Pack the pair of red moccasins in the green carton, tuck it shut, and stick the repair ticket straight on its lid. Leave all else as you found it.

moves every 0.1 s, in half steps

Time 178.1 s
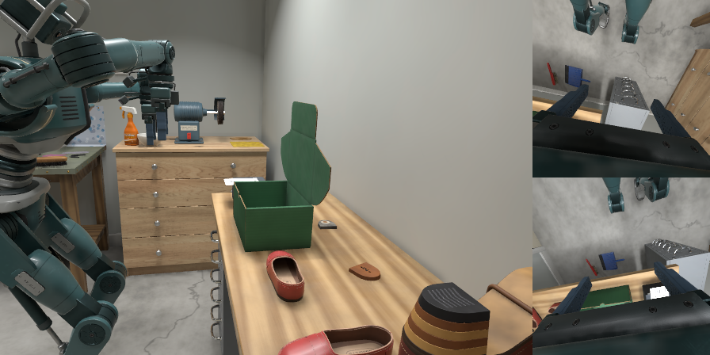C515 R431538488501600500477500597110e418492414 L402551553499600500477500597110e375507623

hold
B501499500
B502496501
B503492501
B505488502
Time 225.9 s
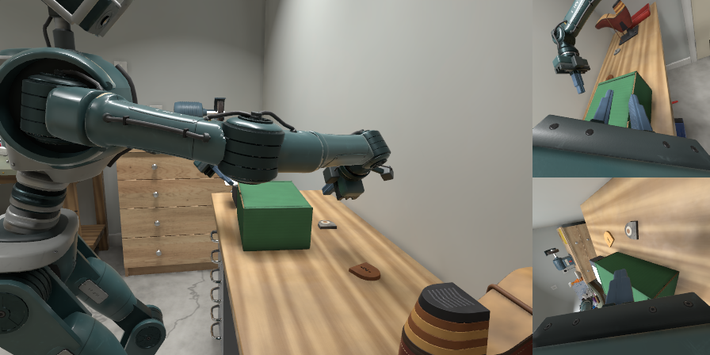C515 R540565460478564573518577438000e496522370 L484558464561537430436575484029e401551559

L503494522494498489500e461544482
L502496528496496488500e454542479
L502498536498494490500e450540477
L499502545498494490500e445538474
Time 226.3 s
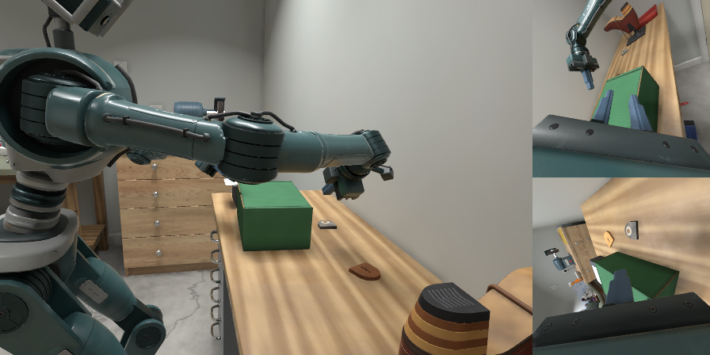C515 R540565460478564573518577438000e496522370 L484557471566530431443579480029e391560554

L498508551500492490500e439536475
L495512557502490490500e435532472
L490516564504488489500e431528470
L484522569507486491500e429520471
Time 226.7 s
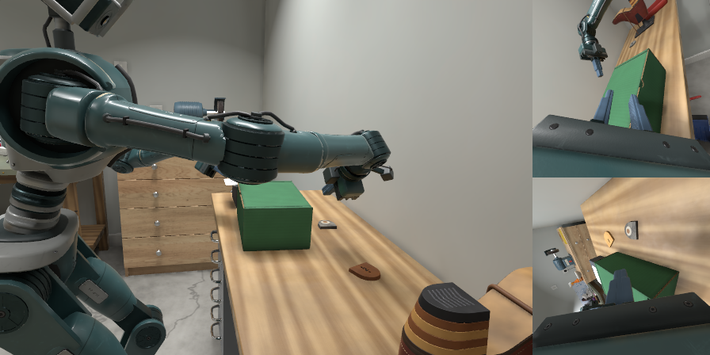C515 R540565460478564573518577438000e496522370 L483560485573525437451584477029e377567548

L481526572507486493500e429514471
L477528572509486493500e429508471
L471528573513486494500e431502472
L467528572514486496500e435496474
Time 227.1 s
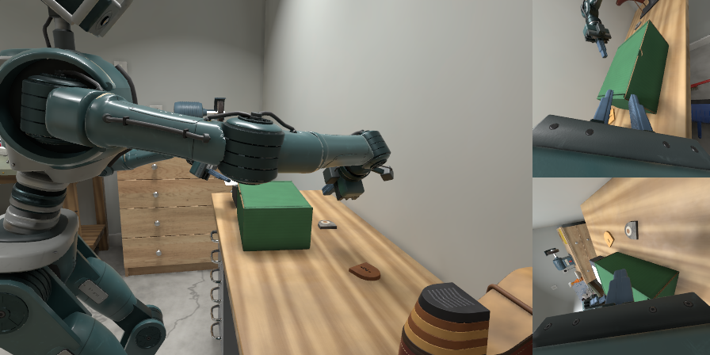C515 R540565460478564573518577438000e496522370 L477566501581526447458588478029e361568542

L464528568514488498500e439494473
L463526564516488500500e444490476
L465524558516490500500e450486479
L466520552514492500500e455486483
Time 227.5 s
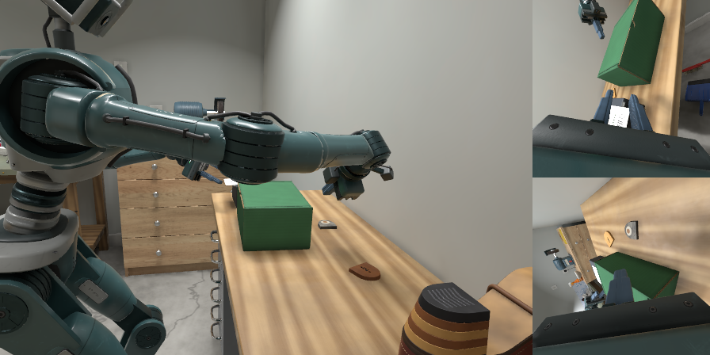C515 R540565460478564573518577438000e496522370 L469572515585530457460591485029e348566537

R500500500 L467518546512494500500e461486484
L471514537512494500500
L476510530510494500500
L483508521506496501500
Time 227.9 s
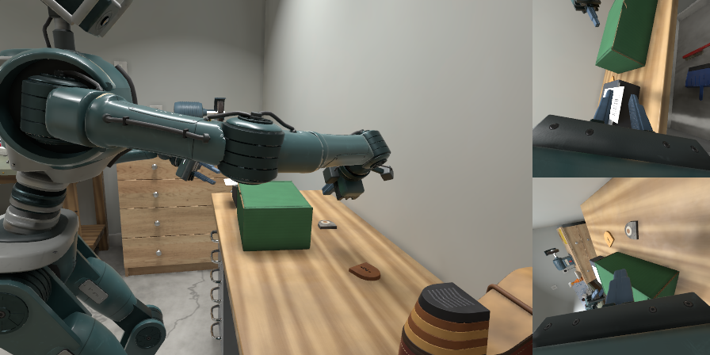C515 R540565460478564573518577438000e496522370 L463575523587533464461591490029e341563534

L490506514504498501500
L495502507
hold
hold
L502502500502500498500
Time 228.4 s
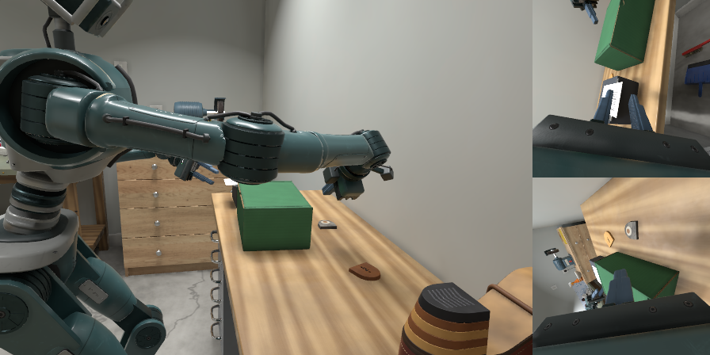C515 R540565460478564573518577438000e496522370 L462575525587534465460591491029e339562534

L510508502504500487500
L521512505505500477500
L523514506504500475500
L523512506506500475500
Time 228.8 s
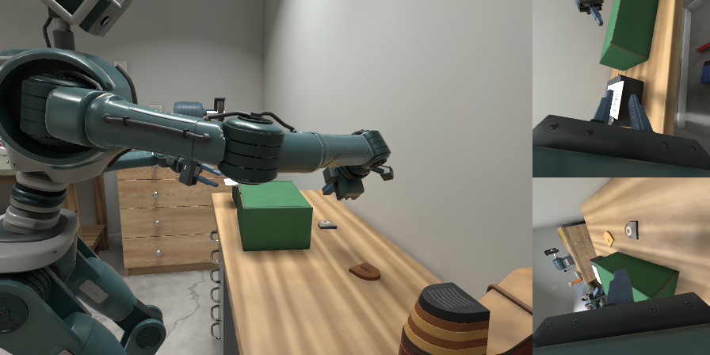C515 R540565460478564573518576438000e496522370 L465577526591523466473596494029e341568528

L523510506505500481500
L523506506502500488500
L523502506501500492500
L521500507501500494500
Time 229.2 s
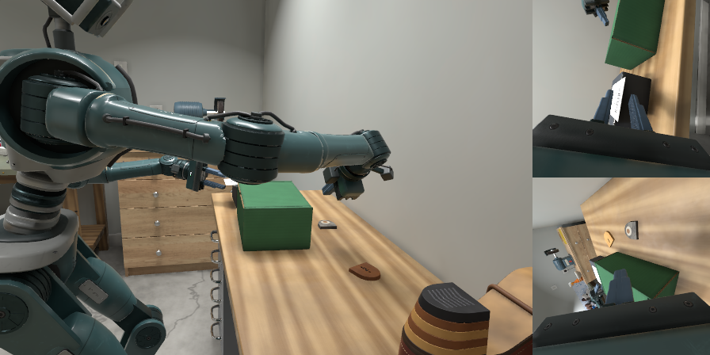C515 R540565460478564573518576438000e496522370 L471579527593513466484599496029e347574523

L513500504501500496500
hold
hold
L500500500500500500472
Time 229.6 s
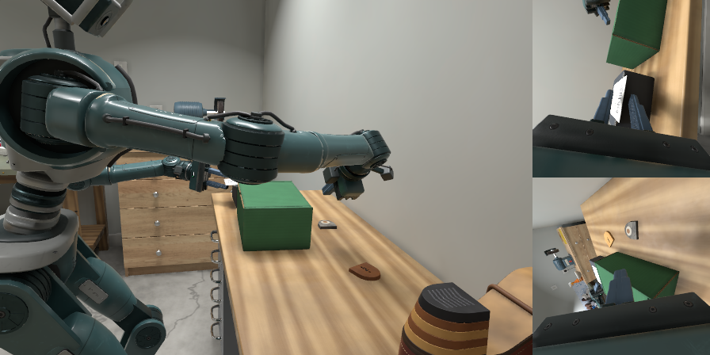C515 R540565460478564573518577438000e496522370 L472579527593512466486599497029e349575523

hold
hold
hold
hold
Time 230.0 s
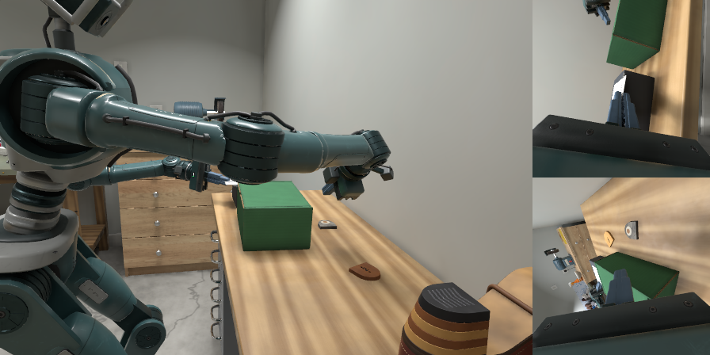C515 R540565460478564573518577438000e496522370 L472578527593511466487599497001e349575523

hold
hold
hold
R482480513485504494500 L500490500
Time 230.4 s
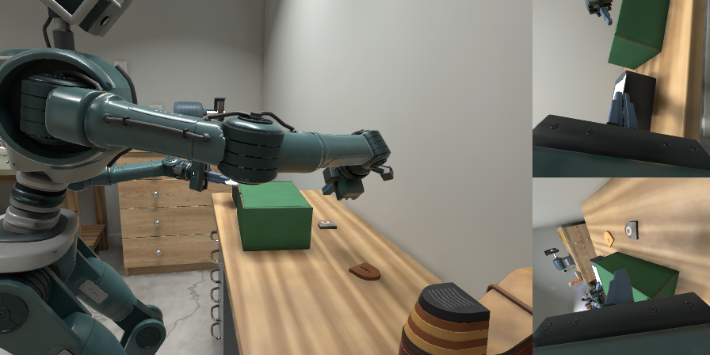C515 R540565460478564573518577438000e496522370 L472578527593510466488599496000e349575523

R463460524470508490500 L500472498
R456450527464510487500e505418505 L495454497e496490515
R455454525464510487500e503416518 L491446493e486478528
R455454525464508487500e499420531 L497442482e488472540
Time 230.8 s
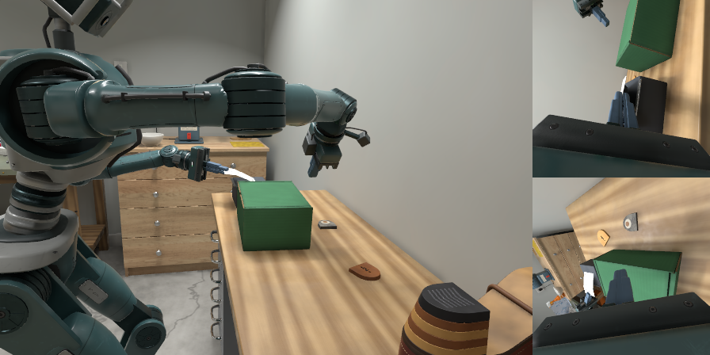C515 R530554466490584554520555419000e496506371 L471568526593512466486599497000e347572527

R455452525464510489500e497424543 L508440470500502502500e502476540
R457450523466510489500e492424550 L525444450500502502500e526490536
R457450523466510489500 L540452429500502502500e550512523
R455450523464510487500 L546462416498502502500e572540495
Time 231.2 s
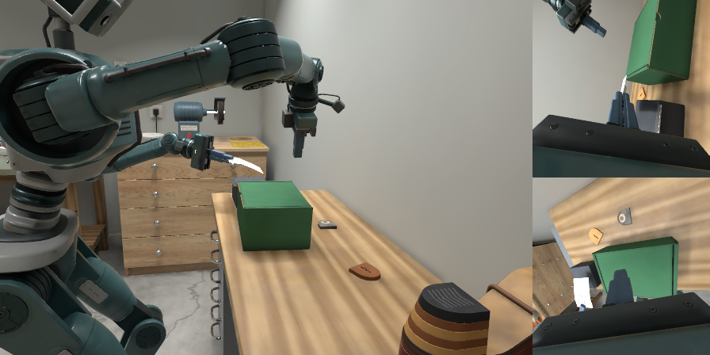C515 R521543471501595531516530406000e495490382 L478556513592514464485599498000e352571534

R459454523466508489500 L547472412
R476472514479506493500 L549482409499502504500
R493490505 L548490407497502505500
L545498402499502504500
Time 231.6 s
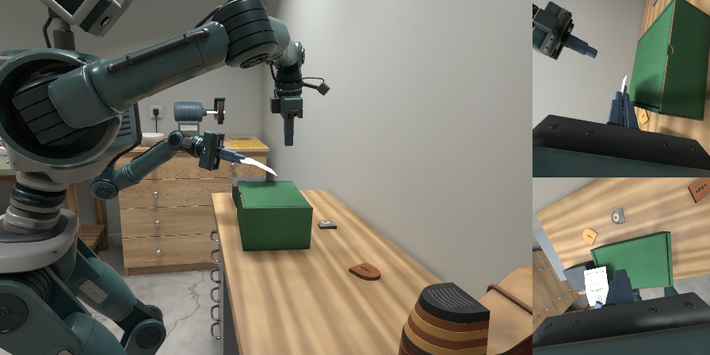C515 R517538474507598518514517402000e491481392 L488552492591515462482598497000e371583524

L541504400499502504500
L539510401499502504500
L536516407499504504500
L522510444
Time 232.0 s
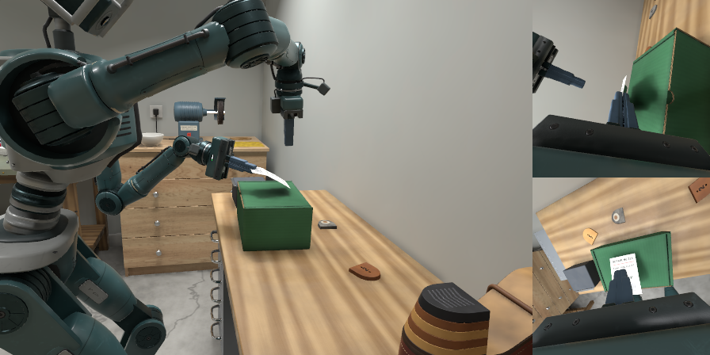C515 R517538474507598518514517402000e491482392 L495554472590518460480598497000e385589506

L505504483
hold
hold
L500500500
hold
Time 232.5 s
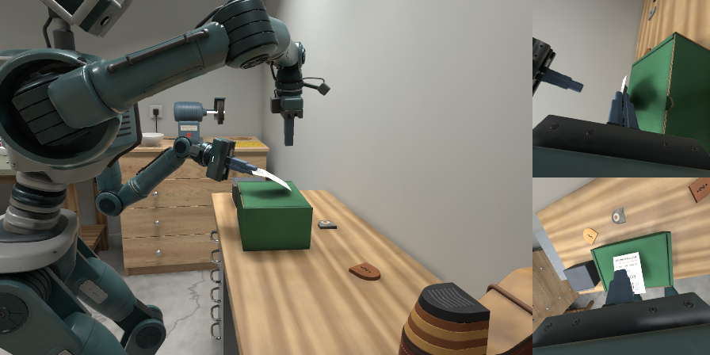C515 R517538474506598518514517402000e491482392 L496554470590518459479598497000e386589504

hold
L501518496500502500500
R500506500 L505534491500506500500
R500538500 L505534493
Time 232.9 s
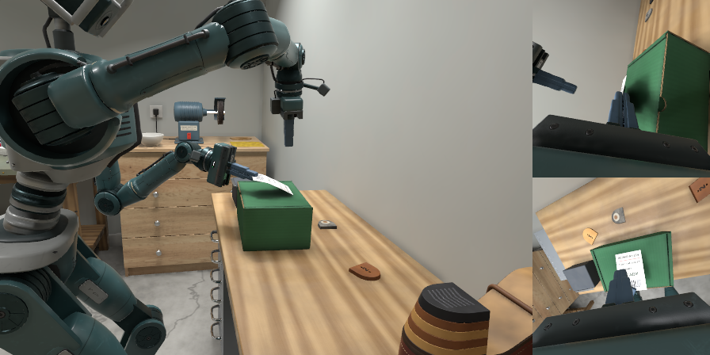C515 R517539474507598518514517402000e492482392 L497559468588518457479598498000e384589505

R500572500 L502528498
R500588500 L500524500
R500588502500502500500 L500522500
R500582502 L500522500
